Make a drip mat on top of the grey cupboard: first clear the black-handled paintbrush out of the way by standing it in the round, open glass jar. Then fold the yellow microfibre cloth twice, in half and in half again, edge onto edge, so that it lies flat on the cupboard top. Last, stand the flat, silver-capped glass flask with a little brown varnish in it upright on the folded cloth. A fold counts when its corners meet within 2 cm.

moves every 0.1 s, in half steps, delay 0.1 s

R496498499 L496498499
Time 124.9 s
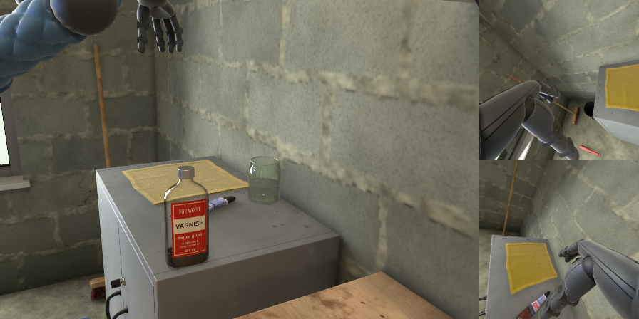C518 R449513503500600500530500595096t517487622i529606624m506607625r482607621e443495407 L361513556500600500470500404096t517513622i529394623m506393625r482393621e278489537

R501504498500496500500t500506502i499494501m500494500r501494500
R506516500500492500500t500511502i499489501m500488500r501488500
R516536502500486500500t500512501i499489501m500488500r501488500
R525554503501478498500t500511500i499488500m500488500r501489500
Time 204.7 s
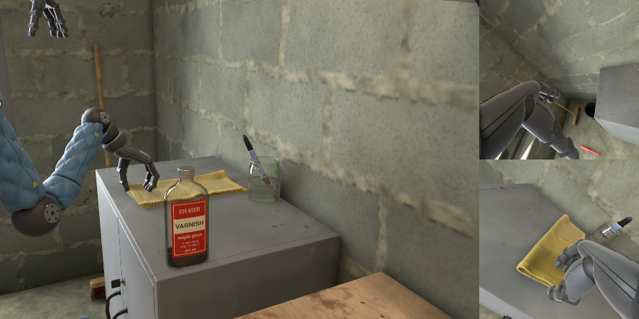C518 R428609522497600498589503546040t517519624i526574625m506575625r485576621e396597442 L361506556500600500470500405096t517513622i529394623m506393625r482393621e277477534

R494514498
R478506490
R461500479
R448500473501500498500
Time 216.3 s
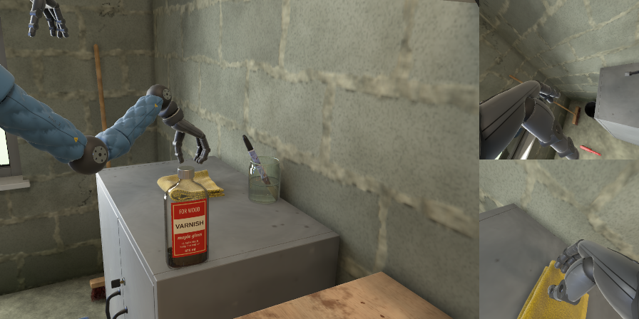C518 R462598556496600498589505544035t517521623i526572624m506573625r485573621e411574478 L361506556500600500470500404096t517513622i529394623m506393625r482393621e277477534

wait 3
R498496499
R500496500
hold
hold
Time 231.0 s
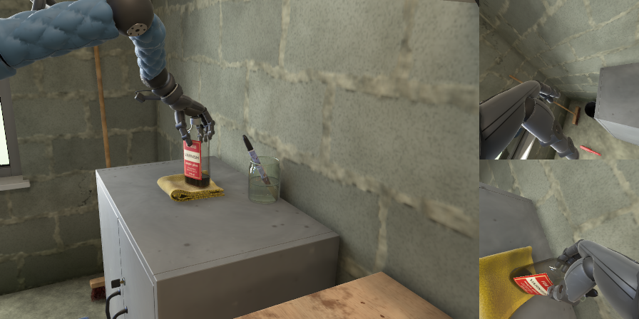C518 R469578537527594479561500579036t517519624i526572624m506572624r485570621e445495458 L361506556500600500470500405096t517513622i529394623m506393625r482393621e276477534

Rt500508499i500495500m500498500r500499500
Rt500499500i500501500m500501500r500501500
Rt500499500i500501500m500501500r500502500
Rt500499500i500502500m500502500r500502500
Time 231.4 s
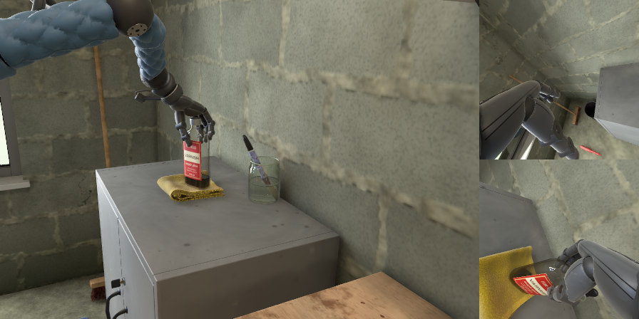C518 R469578537527594479561500579040t517517624i526573625m506573625r485571621e445495458 L361506556500600500470500404096t517513622i529394623m506393625r482393621e276477534

Rt500499500i500502500m500502500r500503500
Rt500495500i501506500m500505500r499507500
Rt500490500i501511500m500510500r499512500
Rt500487500i501514500m500514500r499516500
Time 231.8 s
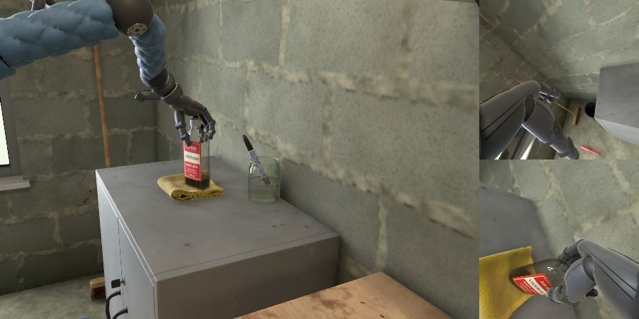C518 R469578537527594479561500579044t517516624i526576625m506576625r485574621e445495458 L361506556500600500470500404096t517513622i529394623m506393625r482393621e276477534

Ri501510500
Rt500495500
hold
hold
hold
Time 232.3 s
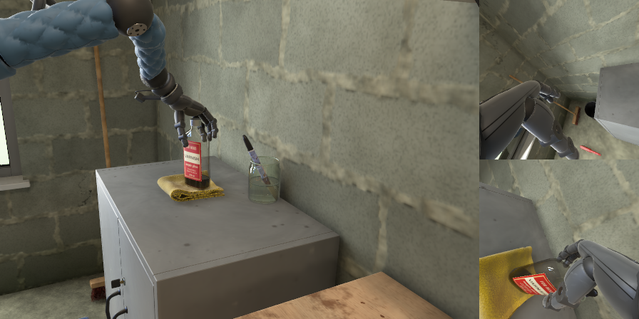C518 R469578537527594479561500579070t517503624i527590625m506590625r484590621e445495458 L361506556500600500470500404096t517513622i529394623m506393625r482393621e276477534

R493476502t500496500i500505500m500505500r500505500
R487454506
R479432511
R474420514
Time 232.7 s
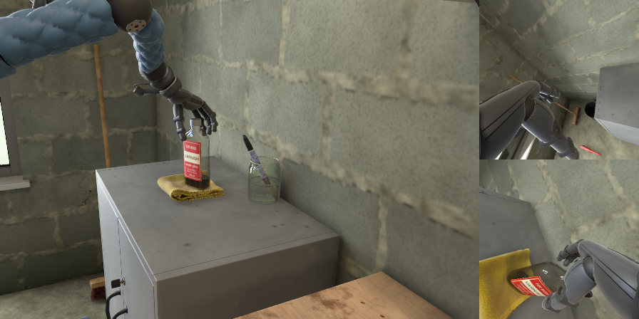C518 R468573538527594479561500579077t517500624i528593625m506593625r483594621e445493457 L361506556500600500470500405096t517513622i529394623m506393625r482393621e276477534

R472414513t500499500m500501500
R471412511
R463410502
R453410494
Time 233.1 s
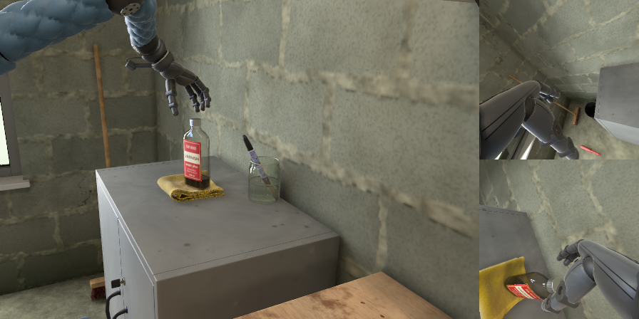C518 R462554541527594479561500579080t517498624i528594625m506595625r483595621e442485456 L361506556500600500470500404096t517513622i529394623m506393625r482393621e276477534

R448418485
R449428482
R461446484
R474466490
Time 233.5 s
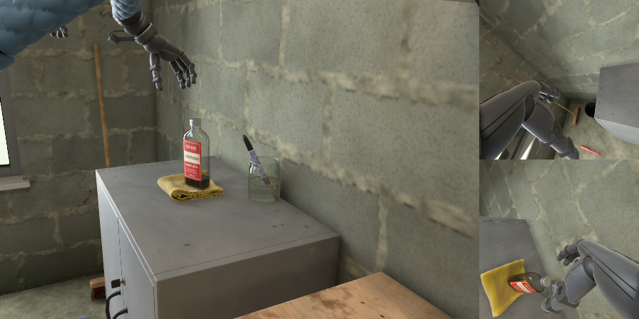C518 R452537539528594480561499580080t517498624i528594625m506595625r483595621e439477452 L361506556500600500470500404096t517513622i529394623m506393625r482393621e276477534

R487484495
hold
R499496497
hold
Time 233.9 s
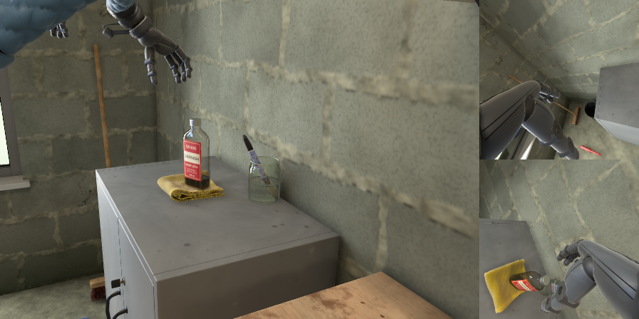C518 R450535538527594479561500579080t517498624i528594625m506595625r483595621e437475452 L361506556500600500470500405096t517513622i529394623m506393625r482393621e277477534

hold
hold
hold
hold
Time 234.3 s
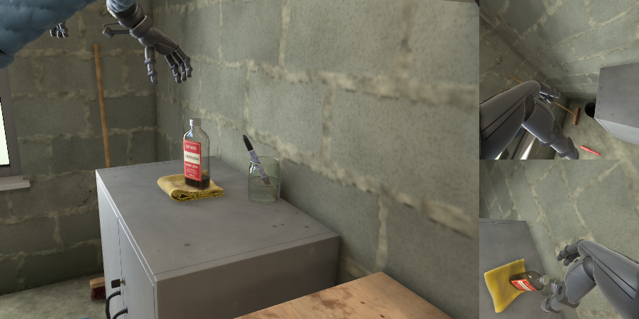C518 R450535538527594479561500579080t517498624i528594625m506595625r483595621e437475451 L361506556500600500470500405096t517513622i529394623m506393625r482393621e276477534

hold
hold
hold
hold
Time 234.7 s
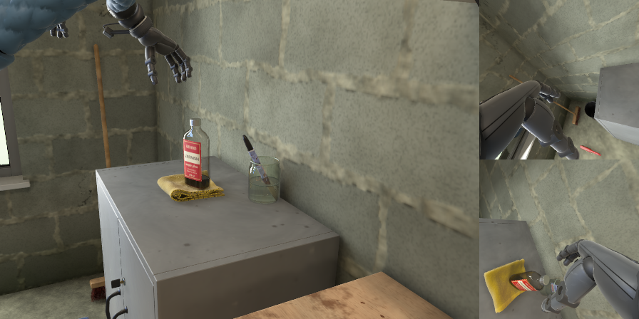C518 R450535538527594479561500579080t517498624i528594625m506595625r483595621e437475451 L361506556500600500470500405096t517513622i529394623m506393625r482393621e276477534

done
